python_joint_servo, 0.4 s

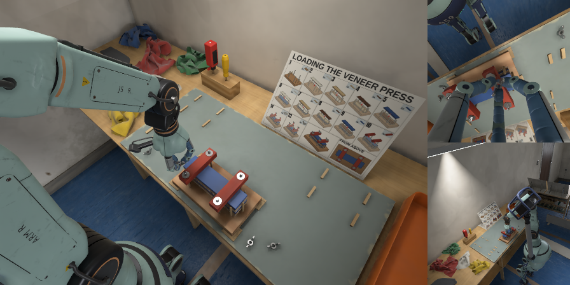R joints -14 -6 134 -2 44 -15, 277 74 184, -1 1 -100, 86 51 -1, 12, tips 0 -14 147, 11 7 146, -13 7 146. Torso joints 262. Base. Camera 91 -270 741, 43 43 -79, 64 -76 -7
arm.servo_j([-0.250, -0.109, 2.342, -0.040, 0.775, -0.261])
arm.gripper.move(0.012)
arm.move_thumb(0.000, -0.014, 0.147)
arm.move_index(0.011, 0.007, 0.146)
arm.move_middle(-0.013, 0.007, 0.146)
torso.move(0.262)
base.move(0.000, 0.000, 0.000)

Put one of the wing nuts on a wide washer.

arm.servo_j([-0.192, -0.124, 2.357, -0.044, 0.773, -0.242])
arm.gripper.move(0.000)
arm.move_thumb(0.000, -0.006, 0.144)
arm.move_index(0.008, 0.002, 0.144)
arm.move_middle(-0.009, 0.002, 0.143)
